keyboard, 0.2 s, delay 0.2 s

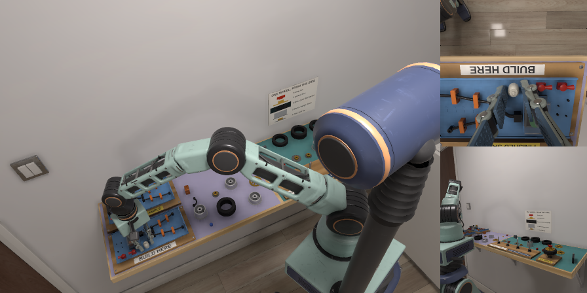R -366 955 541, 1 100 0, -79 1 -61, 26. Base. Camera 1005, -8 70 71, 99 11 0

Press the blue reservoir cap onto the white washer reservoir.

> d21 r25 w9 e1 x1
